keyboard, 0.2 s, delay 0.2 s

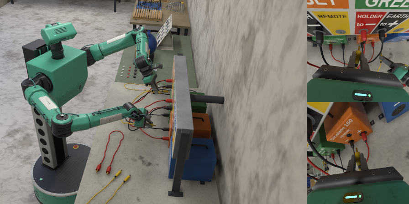R 57 1134 1373, 58 73 34, -17 52 -84, 14. L 88 996 1530, 49 86 -14, -27 -1 -96, 14. Base. Camera 1287, 4 58 82, 100 -7 0

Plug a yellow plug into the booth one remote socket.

R> d19 f10 w13 i1 q2 x14 L> d13 f11 w14 i1 q4 x14
